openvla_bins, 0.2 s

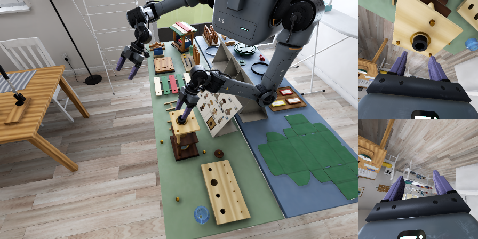R -283 -241 854, -54 79 30, 80 59 -13, 74. L 11 -37 829, -35 73 59, 48 68 -56, 56. Base. Camera 974, -3 -62 -78

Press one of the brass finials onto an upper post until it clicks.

128 128 128 128 128 128 200 128 126 126 128 128 128 152 128 128 128
